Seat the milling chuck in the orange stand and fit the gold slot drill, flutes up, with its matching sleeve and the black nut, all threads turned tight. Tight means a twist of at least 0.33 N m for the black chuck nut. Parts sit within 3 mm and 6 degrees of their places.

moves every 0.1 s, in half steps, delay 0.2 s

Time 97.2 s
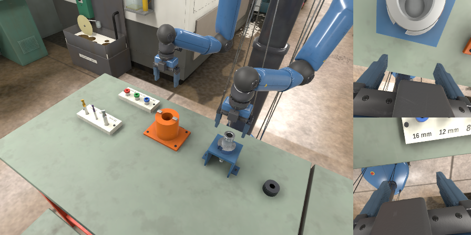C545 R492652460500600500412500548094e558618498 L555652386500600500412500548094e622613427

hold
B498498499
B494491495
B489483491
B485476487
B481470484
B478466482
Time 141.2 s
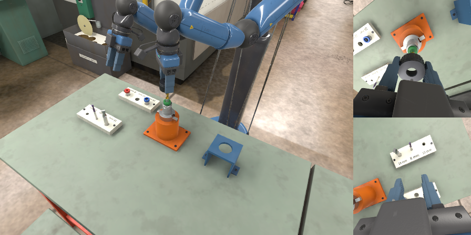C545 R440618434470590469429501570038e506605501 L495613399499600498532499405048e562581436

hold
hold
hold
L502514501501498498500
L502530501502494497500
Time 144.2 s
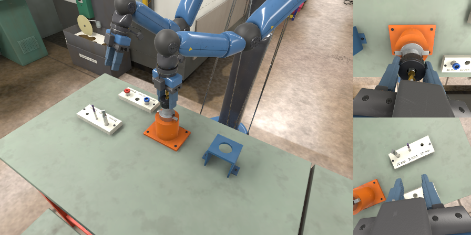C545 R439618434470590469429500571038e506605501 L495632399500600500434500575048e565584437

L502502501500608500500
L502502501500608500500
L502502501500608500500
L502502501500608500500
L502502501500610500500
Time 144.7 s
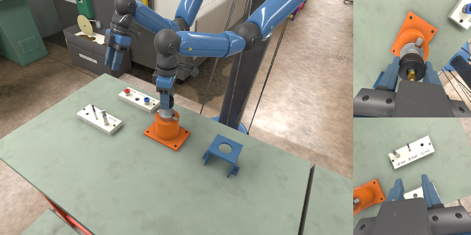C545 R439618434470590469429500571038e506605501 L495632399500600500521500598048e565584437

L502502501500610500500
L502502501500608500500
L502502501500608500500
L502502501500608500500
L502502501500608500500
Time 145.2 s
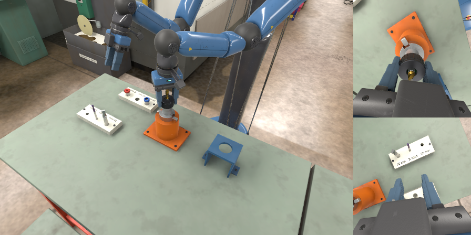C545 R439618434470590469429500571038e506605501 L495632399500600500598500521048e565584437

L502502501500604500500
L502502501500586500500
L500502500500562500500
L500502500500534500500
hold
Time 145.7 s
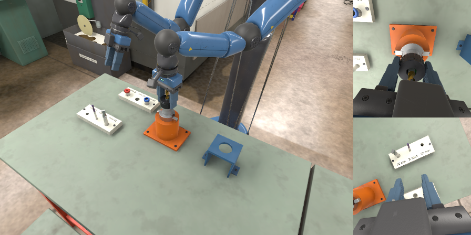C545 R439618434470590469429500571038e506605501 L495632399500600500572500431048e565584437

L500502500500502500500
hold
hold
L502502501500498500513
hold
hold
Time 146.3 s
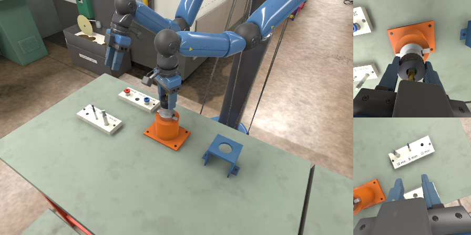C545 R439618434470590469429500571038e506605501 L495632399500600500561500421048e565584437

hold
L500498500500494500500
L500498500500464500500
L500500500500428500500
L500500500500406500500
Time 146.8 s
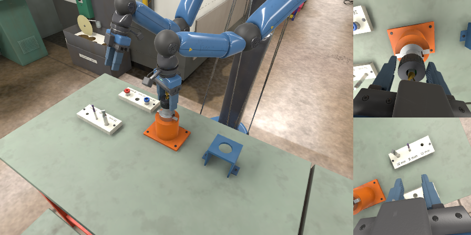C545 R439618434470590469429500571038e506605501 L495632399500600500565500424061e565584437

L500498500500396500500
L500498500500392500500
L500498500500392500500
L500500500500392500500
L500500500500392500500
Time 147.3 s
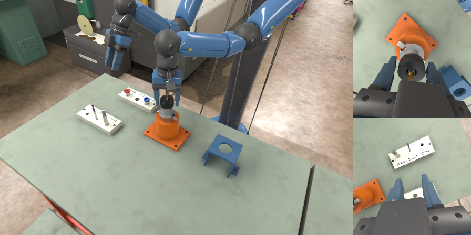C545 R439618434470590469429500571038e506605501 L495632399500600500600500508061e565584437

L502498501500392500500
L502498501500392500500
L500500500500392500500
L500500500500392500500
L502498501500392500500
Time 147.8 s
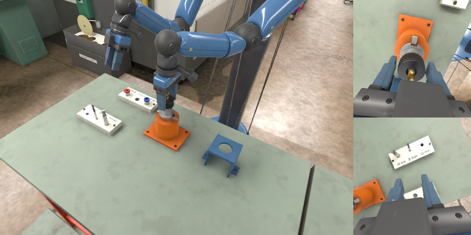C545 R439618434470590469429500571038e506605501 L495632399500600500552500585061e565584437

L502500501500392500500
L500500500500392500500
L500500500500392500500
L500498500500392500500
L502498501500392500500
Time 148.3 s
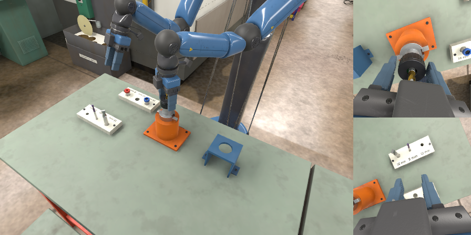C545 R439618434470590469429500571038e506605501 L495632399500600500444500583061e565584437

L502500501500392500500
L500500500500392500500
L500498500500392500500
L500498500502392501500
L500500500500392500500
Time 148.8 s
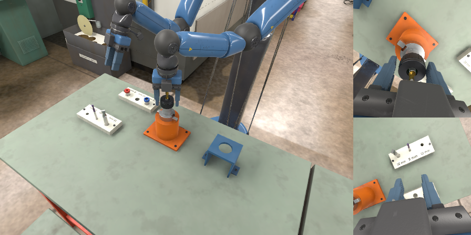C545 R439618434470590469429500571038e506605501 L495632399500600500400500493061e565584437

L500500500500392500500
L500498500499392502500
L500498500500390500500
L502498501500392500500
L502498501500396500500
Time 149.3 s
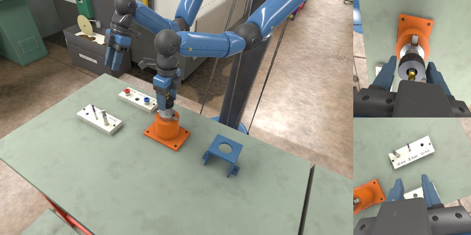C545 R439618434470590469429500571038e506605501 L495632399500600500456500410061e565584437

L500500500500414500500
L500500500500438500500
L500500500500466500500
hold
hold
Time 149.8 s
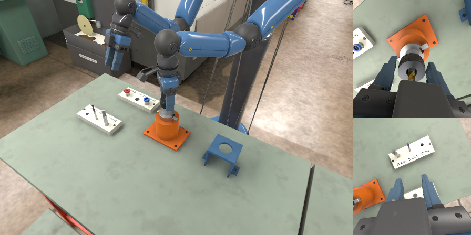C545 R439618434470590469429500571038e506605501 L495632399500600500533500406061e565584437

L500498500500500500460
L502498501500500500460
L502498501500500500460
L500500500
hold
L500500500500500500460
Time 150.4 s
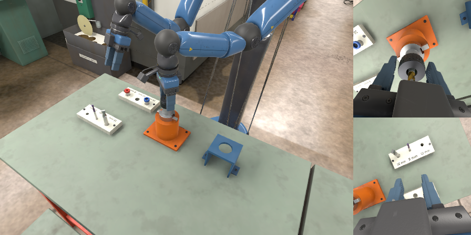C545 R439618434470590469429500571038e506605501 L495632399500600500535500406055e565584437

L500500500500506500490
L500500500500538500490
L500500500500572500490
L500500500500594500500
L500500500500604500500
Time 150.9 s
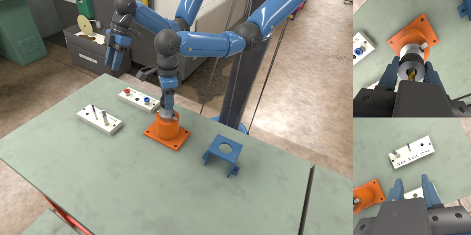C545 R439618434470590469429500571038e506605501 L495632399500600500515500401049e565584437

L500500500500608500500
L500500503500608500500
L500500503500608500500
L500500503500608500500
L500500503500608500500
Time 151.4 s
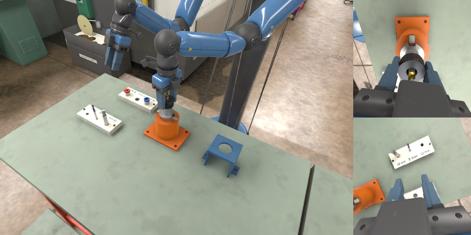C545 R439618434470590469429500571038e506605501 L495632399500600500432500427049e565584437

L500500503500608500500
L502500501500608500500
L502500501500608500500
L502500501500608500500
L502500501500608500500
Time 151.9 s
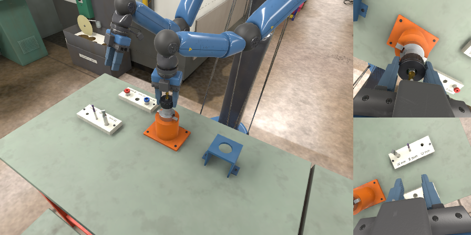C545 R439618434470590469429500571038e506605501 L495632399500600500405500532049e565584437

L503500502500610500500
L503500502500610500500
L502500501501608498500
L502500501501608498500
L502500501500608500500
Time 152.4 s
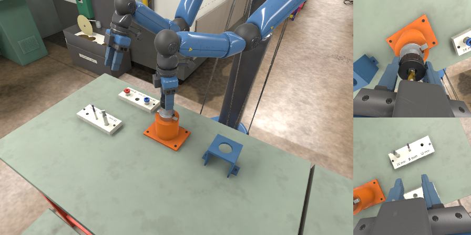C545 R439618434470590469429500571038e506605501 L495632399500600500480500598049e565584437

L502500501500608500500
L502500501500608500500
L502500501500608500500
L503500500500608500500
L503500500500608500500
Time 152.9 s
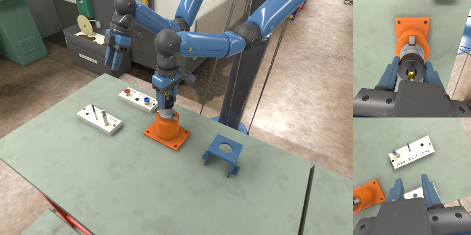C545 R439618434470590469429500571038e506605501 L495632399500600500575500567049e565584437

L503500500500608500500
L502500501500608500500
L500500500500608500500
L500500500500606500500
L500500500500586500500
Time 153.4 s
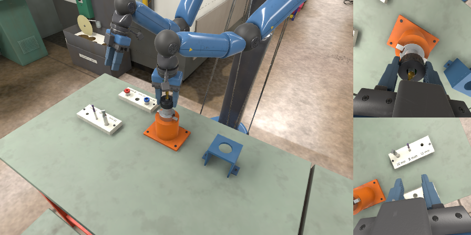C545 R439618434470590469429500571038e506605501 L495632399500600500595500469049e565584437

L500500500500562500500
L500500500500534500500
hold
hold
hold
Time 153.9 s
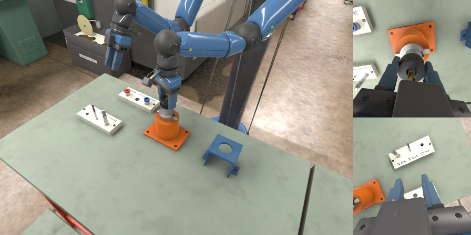C545 R439618434470590469429500571038e506605501 L495632399500600500561500421049e565584437

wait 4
L499500502500500500512
hold
hold
hold
L500500500
hold
L501500498500480500500
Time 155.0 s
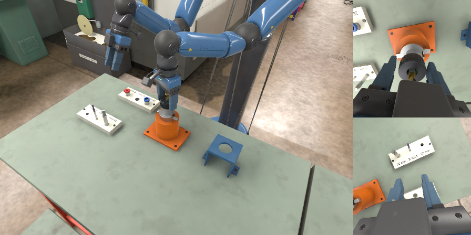C545 R439618434470590469429500571038e506605501 L495632399500600500561500421061e565584437

L501500498500446500500
L500498500500416500500
L502498501500400500500
L502500501498394499500
L500500500498392499500
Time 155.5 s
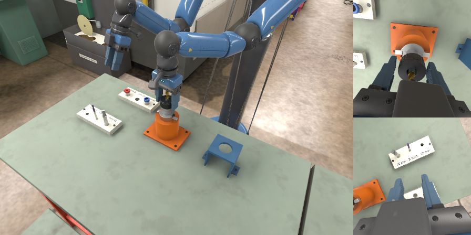C545 R439618434470590469429500571038e506605501 L495632399500600500581500441061e565584437

L499498502500392500500
L500498500500392500500
L500500500500392500500
L500500500500392500500
L502500501500392500500
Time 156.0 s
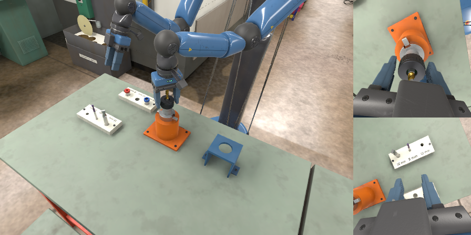C545 R439618434470590469429500571038e506605501 L495632399500600500588500548061e565584437

L502498501500392500500
L500498500500392500500
L500500500500392500500
L500500500500390500500
L502500501500392500500
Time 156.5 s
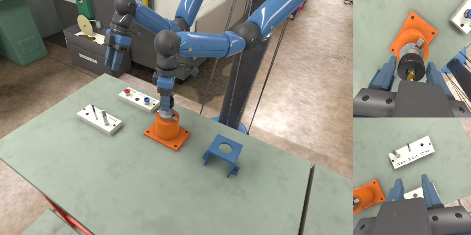C545 R439618434470590469429500571038e506605501 L495632399500600500513500599061e565584437

L500498500500392500500
L500500500500392500500
L500500500500392500500
L502500501500392500500
L502498501500392500500
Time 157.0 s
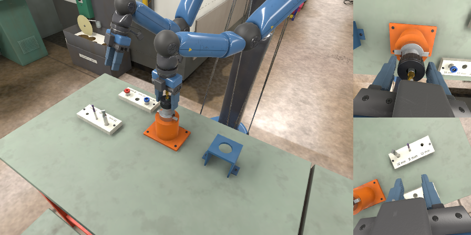C545 R439618434470590469429500571038e506605501 L495632399500600500415500553061e565584437

L500498500500392500500
L500498500500392500500
L500500500500390500500
L500500500500390500500
L500500500500392500500
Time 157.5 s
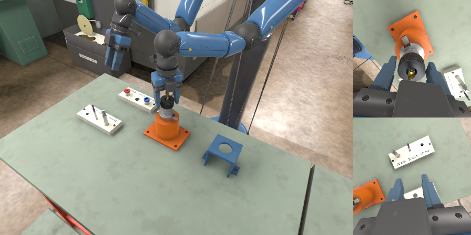C545 R439618434470590469429500571038e506605501 L495632399500600500412500453061e565584437

L502498501500392500500
L502498501500392500500
L500500500500404500500
L500500500498426499500
L500498500498452499500
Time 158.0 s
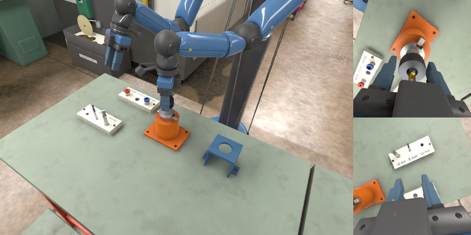C545 R439618434470590469429500571038e506605501 L495632399500600500496500400061e565584437

L500500500500480500500
hold
L502498501500500500500
L502498501
hold
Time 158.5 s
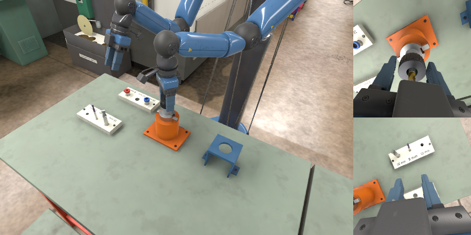C545 R439618434470590469429500571038e506605501 L495632399500600500535500406061e565584437

L500500500500500500460
L500500500500500500460
L500498500499500502460
L500498500500500500460
L500500500500500500490
L502500501499500502490
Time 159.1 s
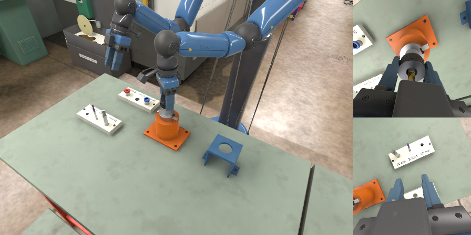C545 R439618434470590469429500571038e506605501 L495632399500600500535500406049e565584437

L502500501500520500490
L500500500500556500500
L502500501500584500500
L502500501500600500500
L502500501500606500500
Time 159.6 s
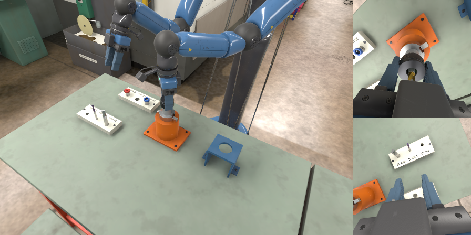C545 R439618434470590469429500571038e506605501 L495632399500600500515500401049e565584437

L500500500500608500500
L500500500500608500500
L500500500500608500500
L500500500500608500500
L500500500500608500500
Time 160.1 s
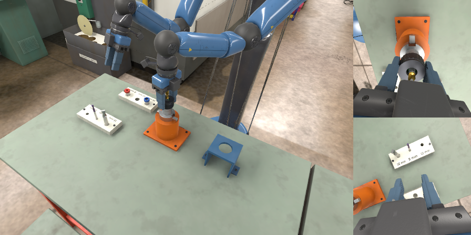C545 R439618434470590469429500571038e506605501 L495632399500600500425500434049e565584437

L500500500500608500500
L500500500500608500500
L500500500500610500500
L500500500500608500500
L500500500500608500500
